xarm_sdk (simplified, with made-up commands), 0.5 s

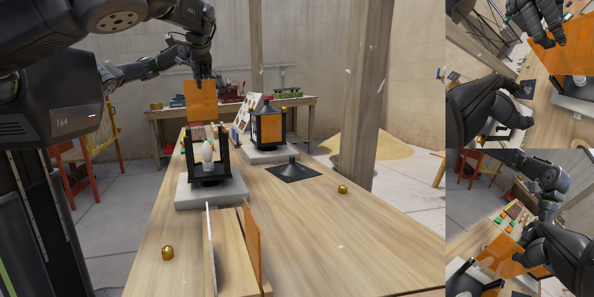R 431 163 343, -2 13 -99, -14 98 14, 0, tips 12 33 104, 20 42 105, 5 43 104, -8 35 47, -18 35 43. L 462 281 302, 0 0 -100, -90 44 0, 48, tips 13 -9 105, 20 -69 105, 5 -69 105, -8 -34 55, -18 -33 50. Base. Camera 529 -568 339, -5 96 -28, 100 3 -8
right.set_servo_cartesian([431.3, 162.8, 343.1, 172.2, 0.0, -172.1])
right.set_gripper_position(0)
right.move_thumb(11.9, 32.6, 103.8)
right.move_index(19.9, 42.4, 105.5)
right.move_middle(5.1, 43.1, 104.4)
right.move_ring(-8.2, 35.0, 47.0)
right.move_little(-18.4, 35.0, 42.9)
left.set_servo_cartesian([462.2, 281.4, 302.1, 179.8, 0.0, -115.8])
left.set_gripper_position(501)
left.move_thumb(12.7, -9.2, 104.6)
left.move_index(20.3, -69.4, 105.3)
left.move_middle(5.5, -69.3, 105.2)
left.move_ring(-8.2, -33.6, 55.3)
left.move_little(-17.8, -32.7, 50.3)
base.move(0.0, 0.0, 0.0)

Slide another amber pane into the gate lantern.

right.set_servo_cartesian([431.1, 162.9, 334.1, 172.0, 0.2, -172.0])
right.set_gripper_position(4)
right.move_thumb(19.2, 71.0, 77.6)
right.move_index(13.6, 21.3, 93.5)
right.move_middle(3.6, 26.5, 93.3)
right.move_ring(-8.3, 34.7, 47.2)
right.move_little(-18.1, 35.0, 42.8)
left.set_servo_cartesian([462.1, 280.6, 302.3, 179.8, 0.1, -115.8])
left.set_gripper_position(502)
left.move_thumb(12.8, -8.9, 104.6)
left.move_index(20.3, -69.6, 105.3)
left.move_middle(5.4, -69.0, 105.3)
left.move_ring(-8.2, -33.6, 55.4)
left.move_little(-17.5, -32.7, 49.7)
